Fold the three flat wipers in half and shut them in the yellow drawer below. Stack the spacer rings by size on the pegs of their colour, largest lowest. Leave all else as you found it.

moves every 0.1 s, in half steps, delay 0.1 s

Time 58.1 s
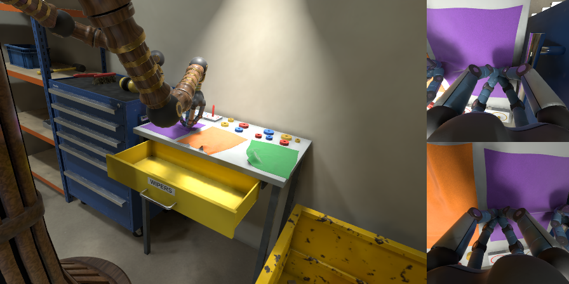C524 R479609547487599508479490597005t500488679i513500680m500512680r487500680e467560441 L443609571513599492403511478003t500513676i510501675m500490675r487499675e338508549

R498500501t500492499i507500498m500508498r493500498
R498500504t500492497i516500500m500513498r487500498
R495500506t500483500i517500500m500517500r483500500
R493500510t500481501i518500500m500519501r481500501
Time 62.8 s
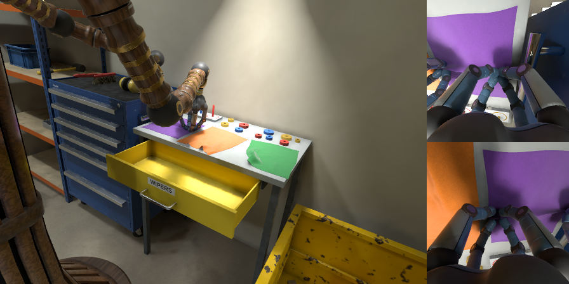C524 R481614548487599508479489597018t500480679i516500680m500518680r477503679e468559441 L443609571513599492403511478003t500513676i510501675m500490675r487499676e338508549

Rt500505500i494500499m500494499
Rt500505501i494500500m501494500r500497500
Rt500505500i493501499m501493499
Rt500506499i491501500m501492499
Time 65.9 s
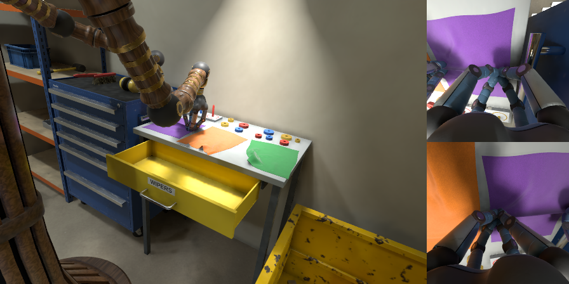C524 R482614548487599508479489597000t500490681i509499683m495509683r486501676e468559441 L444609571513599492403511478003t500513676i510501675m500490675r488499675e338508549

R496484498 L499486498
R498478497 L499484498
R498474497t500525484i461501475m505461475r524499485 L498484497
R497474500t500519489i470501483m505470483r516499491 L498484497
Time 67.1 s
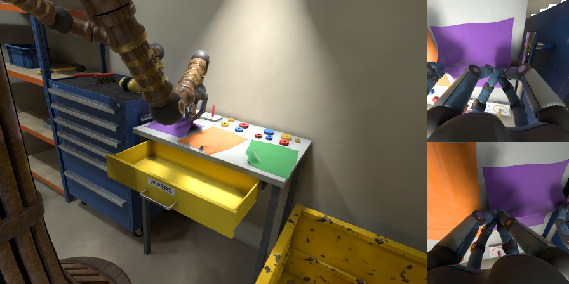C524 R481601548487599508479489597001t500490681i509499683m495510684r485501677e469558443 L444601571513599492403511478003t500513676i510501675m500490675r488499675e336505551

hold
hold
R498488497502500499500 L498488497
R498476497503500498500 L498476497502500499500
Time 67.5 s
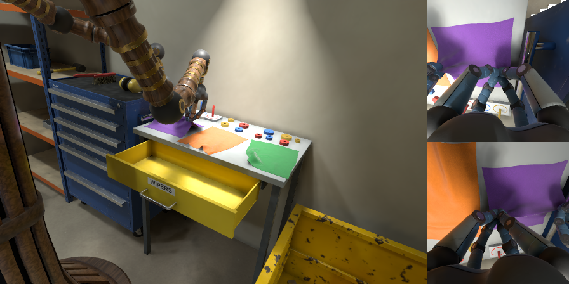C524 R481601548487599508479489597001t500490681i509499683m495510684r485501677e469558443 L444601571513599492403511478003t500513676i510501675m500490675r488499675e336505551

R498462494504500499500 L498462497503500498500e492480509
R498454494506500498500 L498454497505498496500e490476510
R499450496505502496500t500519489i472501484m505471484r516500491 L499448498505498496500e490474510
R498450497505502496500t500518490i474501486m505473486r514500493 L499450496505500496500
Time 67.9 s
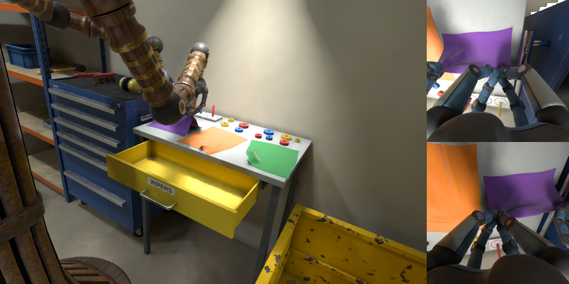C524 R481592548488599512479486597001t500490681i509499683m495510684r485501677e469558442 L444592571515599495404514477003t500513676i510501675m500490675r488499675e333501553

R498452494505500496500t500519489i472501484m505471484r516499491 L498454494505500496500
R499458488503500498500t500518490i473502486m505474486r514500493 L497458490503500498500
R498466481503500498500t500519489i471502484m505472485r516500491 L497466480503500498500
R497474472503500498500t500518489i473502485m505474486r514500492 L497476470
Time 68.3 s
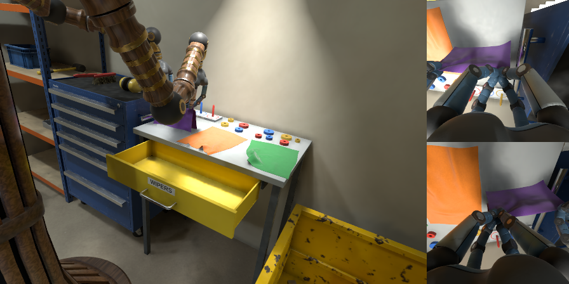C524 R481583546491598515479483596000t500489682i510498684m495509683r485500677e470558442 L443582569517598498404517478003t500513676i510501675m500490675r488499675e330496554

R494484462t500519489i471502484m505472485r516500491 L496486461502498499500
R496492455e504512469 L496494455e496500501
R496498451502500499500e519510458 L496498451e497502500
R496500451t500522487i467502481m505468481r519500488e527508452 L494498449500500500500e496506498
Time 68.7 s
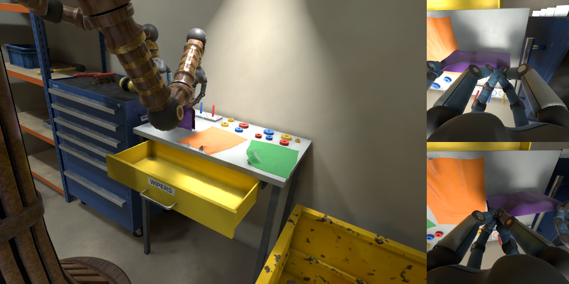C524 R480580538492598517479482596000t500489682i510498684m495509683r485500677e469561437 L443580561518598500404518477003t500513676i510501675m500490675r488499675e327495555

R494500449t500524485i463502478m505464478r522500486e526506455 L494500449502500499500e496508498
R494500449t500527483i460502474m505461475r526500483e525504456 L494500449e499508498
R494500449500500500500t500529480i456502470m505458471r529500480e524504455 L494500449e500508497
R494500449t500531479i453502467m505454468r532500478e520504453 L496500451e503508498
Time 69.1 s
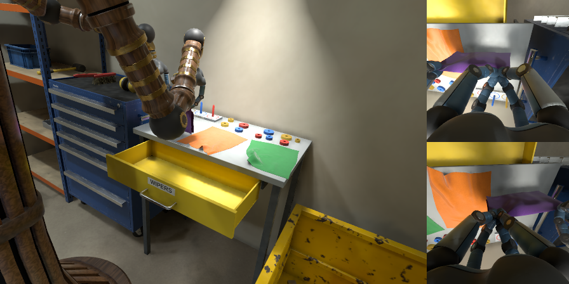C524 R479580527493598518479481596000t500489682i509498683m495508683r485500677e473563426 L442580550519598501405519477003t500513676i510501675m500490675r488499675e325496554

R496500448501500502500m505455468e516504455 L494500449500500500500e503508498
R496500448e516504455 L494500449502500499500e503508498
R494502449500500500500r531501477e515502456 L494500449e503508498
R494500449e513500458 L494500449
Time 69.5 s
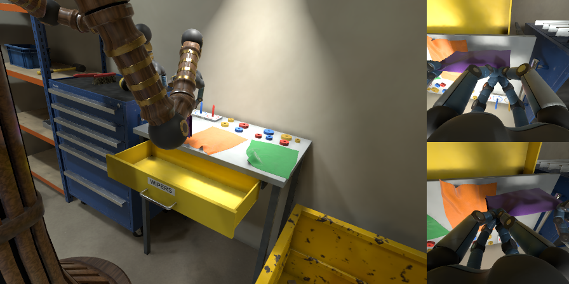C524 R478580516494598520480479596000t500489682i509498683m495508682r485499677e475565414 L441580539520598502405520477003t500513676i510501675m500490675r488499675e325498554

R494500449e509500458 L494500449500500500500
R494502449e506502458 L494500449502500499500
R494504449500500500500e499504456 L493504450
R493508450e490506457 L491508452
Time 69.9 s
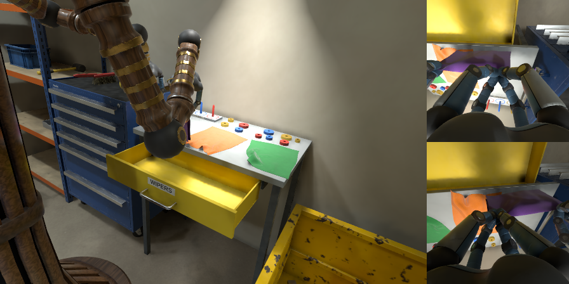C524 R477581505494598521480478595000t500489681i509498683m495508682r485499677e474567404 L440581528520598503405520477003t500513676i510501675m500490675r488499675e326499553

R492512453e488504461 L491512454
R489516456496500501500e502498459 L489514456
R488520457e521490452 L488518457498502501500
R486522455e535484446 L486522455
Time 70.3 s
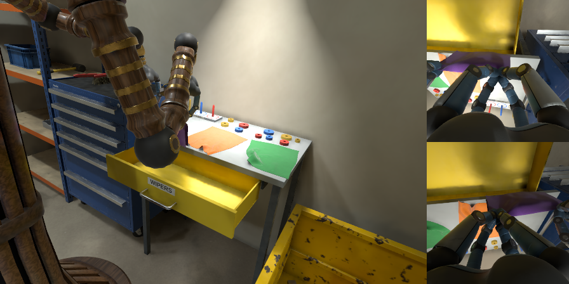C524 R475584496494598521480478596000t500489681i509498683m495508682r485499677e472568393 L438584519520598503405520477003t500513676i510501675m500490675r488499675e327503552

R488524454497498502500e541478444 L486524458498500501500
R486522455e544472445 L486522458
R488522457497500502500e548468447 L486522458498500501500
R488522457497500502500e549464448 L486522458
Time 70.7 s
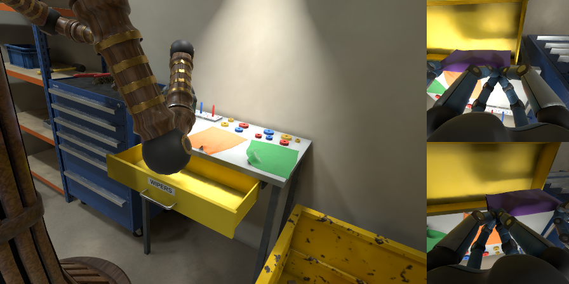C524 R472589486494598519480480596000t500489682i509498683m495508682r485499677e480563379 L435589509519598501405519477003t500513676i510501675m500490675r488499675e327507550

R486522458e548462451 L486522458498500501500
R487522460e547460452 L485522456
R486522458498498504500e548456457 L486522458498500501500
R488522457e547452460 L486522458
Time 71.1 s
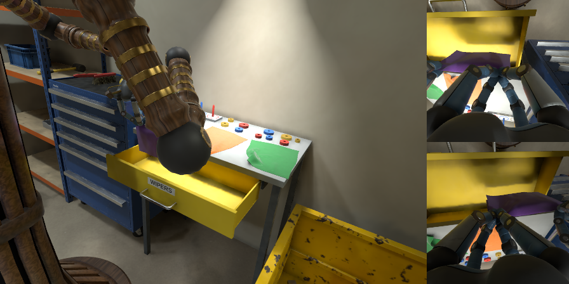C524 R469594477493598518480481596000t500489682i509498683m495508682r485499677e490555367 L433594500519598500404518477003t500513676i510501675m500490675r488499675e328512548

R488522457498500501500e544452462 L486522458498502501500
R487520460498500501500e542454469 L486522458
R488516467e533462478 L488518467497500500500
R490510477t500529481i456502471m505458472r528501481e525472486 L490512477
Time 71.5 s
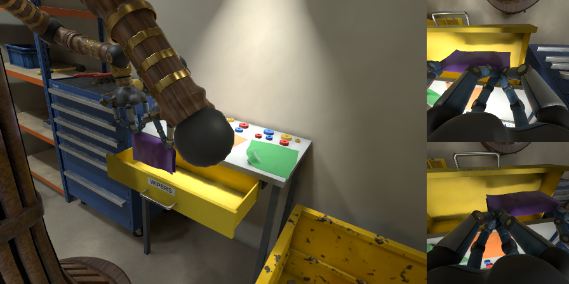C524 R467599468492598517480482596000t500489682i509498683m495508682r485499677e500544357 L430599491518598499404517478003t500513676i510501675m500490675r488499675e330516546

R493504488t500527483i460502474m505462475r525501483 L493506488
R496500495498500501500t500521487i469502482m505471483r518501489
R499500498t500518490i474502486m505475487r514501492
hold
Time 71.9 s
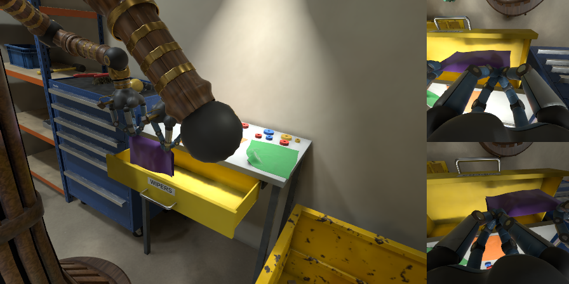C524 R466601466492598516480482596000t500489682i509498683m495508683r485499677e503540355 L429601489518598498404517477003t500513676i510501675m500490675r488499675e329518545

hold
hold
L497498500
L496498501
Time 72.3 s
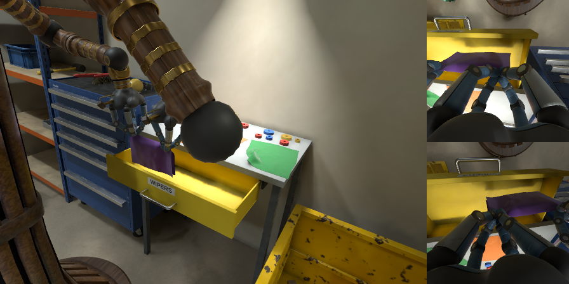C524 R466601466491598516480482596000t500489682i509498683m495509683r485500677e503540355 L430601489518598498404517477003t500513676i510501675m500490675r488499675e329518545

hold
hold
hold
hold
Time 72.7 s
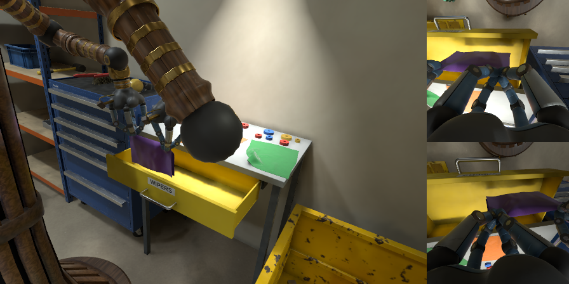C524 R466601466491598516480482596000t500489682i509498683m495509683r485500677e503540355 L429601489518598498404517477003t500513676i510501675m500490675r488499675e329518545

hold
hold
hold
hold
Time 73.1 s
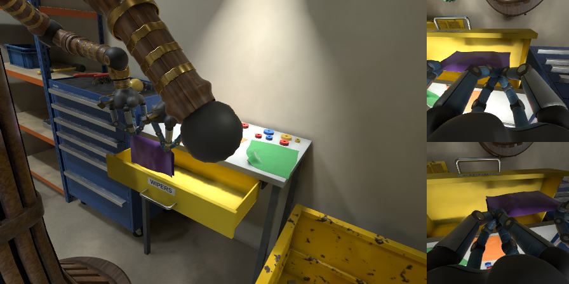C524 R466601466491598516480482596000t500489682i509498683m495509683r485500677e503540355 L429601489518598498404517477003t500513676i510501675m500490675r488499675e329518545

hold
hold
hold
R495502496e510490503 L495502496
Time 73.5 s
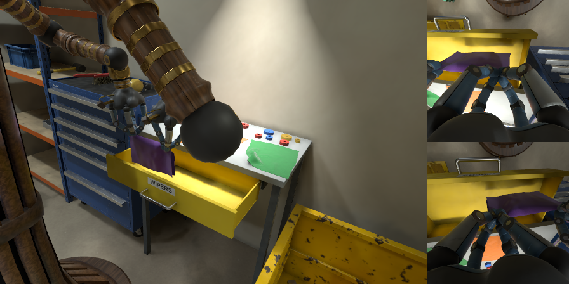C524 R466601466491598516480482596000t500489682i509498683m495509683r485500677e503540355 L429601489518598498404517477003t500513676i510501675m500490675r488499675e329518545

R494508492e518482501 L493508490
R492514489e520480500 L490514487
R488518484e518482497 L488520484
R488520484500498500500e518482497 L488520484
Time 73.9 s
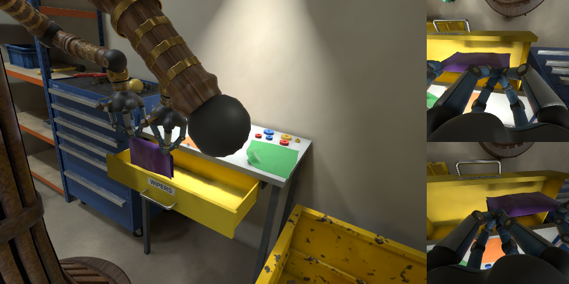C524 R465603464492598516480482596000t500489682i509498683m495509683r485500677e506537355 L428603488518598498404517477003t500513676i510501675m500490675r488499675e329519544

R488520484e517482500 L490520483503500500500
R488518484e517480500 L488520484
R489520486e517482502 L489520486
R493520490e518484507 L493520490
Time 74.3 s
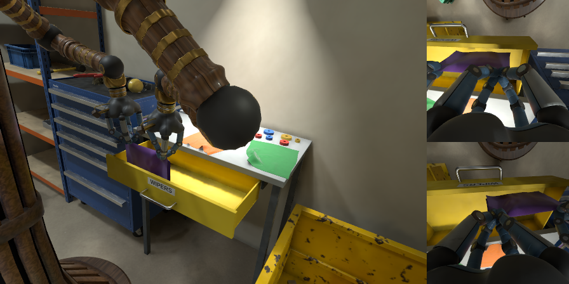C524 R463608461492598516479483596000t500489682i509498683m495509683r485500677e509533354 L426608484518598500404517478003t500513676i510501675m500490675r488499675e329522542

R498520497e518488511 L496522495
R501520504e519488518 L501520504502500499500
R506520511502500499500e518490521 L506520511
R508518514503500498500e518490521 L508518514502500499500
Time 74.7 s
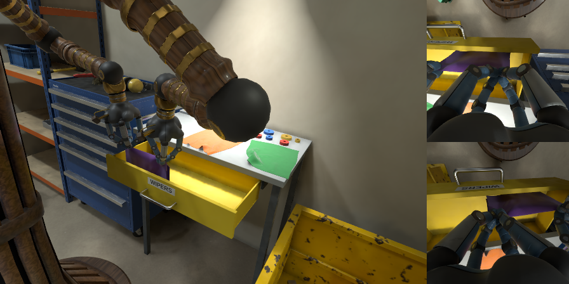C524 R463613461492598516479482596000t500489682i509498683m495509683r485500677e513530356 L426613484518598500404517478003t500513676i510501675m500490675r488499675e329524541

R508518514e518490521 L506518515503500498500
R506516515503500498500e516492521 L506518515503498498500
R506518515505502496500e514492519 L506518515505498496500
R508518514506502498500 L508518514505500496500
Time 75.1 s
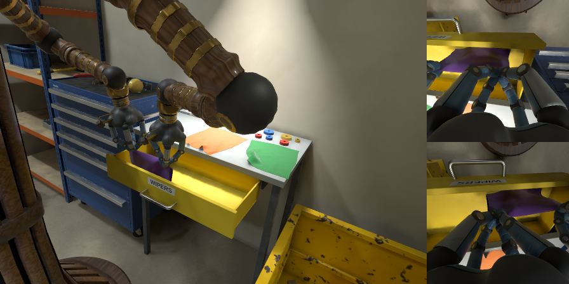C524 R466617465493598518479481596000t500489682i509498683m495509683r485500677e517528361 L429617488519598502404519477003t500513676i510501675m500490675r488499675e329525540

R509516516506500498500 L508518517505500496500
R509518516505500496500 L508518517505498496500
R508518517505500496500 L508518514505498496500
R506518515505502496500 L508518514505500496500
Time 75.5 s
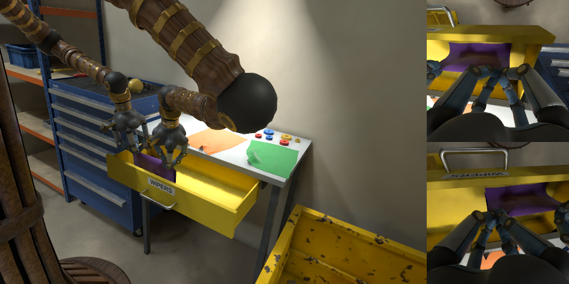C524 R468622468495598522479478595000t500489682i509498683m495509683r485500677e517528363 L431622492521598506405522477003t500513676i510501675m500490675r488499675e330527539

R506516515506502495500 L506518515505500496500
R508518514 L508518517505498496500
R509518516505500496500 L509518516505498496500
R509516516506500498500 L509516516505500496500
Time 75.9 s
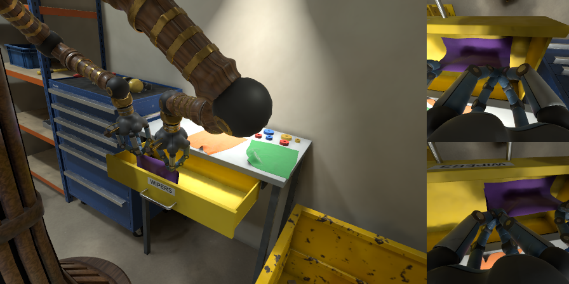C524 R470626472498597525479475595000t500489682i509498683m495509683r485500677e516531364 L433626495523597509406525478003t500513676i510501675m500490675r488499675e330528538

R508518514506502498500 L508518517506500495500
R506518515506502495500 L506518515
R506518515 L506518515505498496500
R509516516505500496500 L508516514505498496500
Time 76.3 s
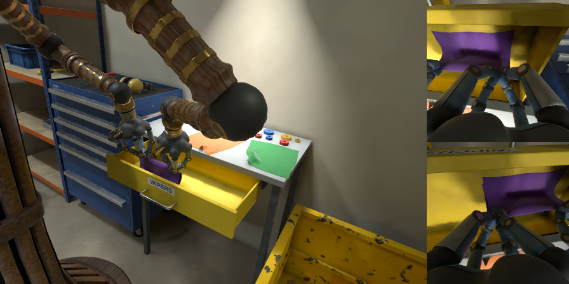C524 R473630476500596529480472594000t500489682i509498683m495509683r485500677e514533365 L436630499525596513406528478003t500513676i510501675m500490675r488499675e331530537

R509516516505500496500 L509518516505500496500t500492495i489499494m500512493r512501493e508504497
R506518515505502496500 L508518517506500495500t500493496i491499495m500510494r510501494e506502498
R508518517505502496500 L506518515
R508518517508500497500 L508518514505498496500
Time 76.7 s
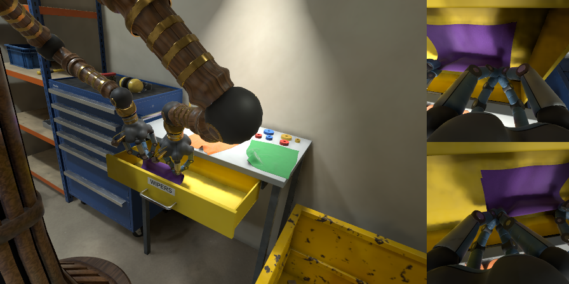C524 R475635480502595532480469593000t500489682i509498683m495509683r485500677e513535366 L438635503528595517407531479003t500513676i510501675m500490675r488500675e332531536

R509516516506500495500 L509518516505498496500
R508516514505502496500t500520489i472502485m505473485r516500491 L509518516505500496500
R506518515505502496500t500518489i474502486m505475486r514500492 L509516516505500496500
R508518514505500496500 L506518515506498495500
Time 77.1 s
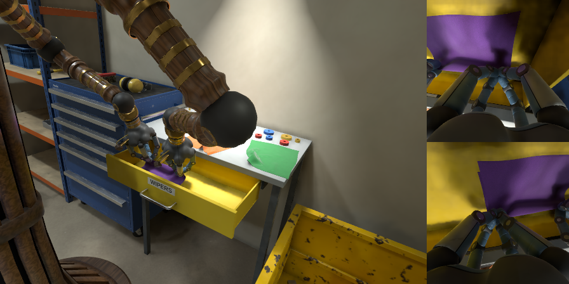C524 R477638483505593535479466592000t500489682i509498683m495508683r485500677e511538367 L440638506529594519408533479003t500513676i510501675m500490675r488500675e333533534

R508516514506500495500 L506518515506498495500
R506514511t500519490 L504514512505500496500t500492495i489499493m500512493r512500493
R503510508504502499500t500520489i471503484m505473485r516501491 L503510508503500498500t500493496i491499495m500510494r510500494
Rt500519490i473503486m505475487r514501492
